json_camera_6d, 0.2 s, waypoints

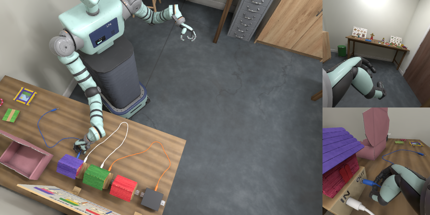R -467 265 1164, -18 90 40, -93 -29 23, 0, tips 14 29 89, 16 45 92, 5 37 59. L 165 -408 1264, -5 99 16, -100 -5 1, 17, tips 14 -19 90, 14 -60 92, 5 -37 63. Base. Camera 1210, 0 -38 -92
{"right": {"position": [-0.467, 0.265, 1.164], "rotation": [-0.322, 0.332, -0.887, -0.929, -0.290, 0.229], "gripper": 0.000, "thumb": [0.014, 0.029, 0.089], "index": [0.016, 0.045, 0.092], "middle": [0.005, 0.037, 0.059]}, "left": {"position": [0.165, -0.408, 1.264], "rotation": [-0.021, 0.160, -0.987, -0.999, -0.052, 0.013], "gripper": 0.017, "thumb": [0.014, -0.019, 0.090], "index": [0.014, -0.060, 0.092], "middle": [0.005, -0.037, 0.063]}, "base": [0.000, 0.000, 0.000]}

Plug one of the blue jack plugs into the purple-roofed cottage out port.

{"right": {"position": [-0.467, 0.269, 1.162], "rotation": [-0.322, 0.331, -0.887, -0.930, -0.289, 0.229], "gripper": 0.000, "thumb": [0.016, 0.042, 0.083], "index": [0.019, 0.030, 0.082], "middle": [0.005, 0.037, 0.056]}, "left": {"position": [0.165, -0.408, 1.264], "rotation": [-0.021, 0.160, -0.987, -0.999, -0.052, 0.013], "gripper": 0.017, "thumb": [0.014, -0.018, 0.091], "index": [0.014, -0.060, 0.091], "middle": [0.005, -0.037, 0.064]}, "base": [0.000, 0.000, 0.000]}
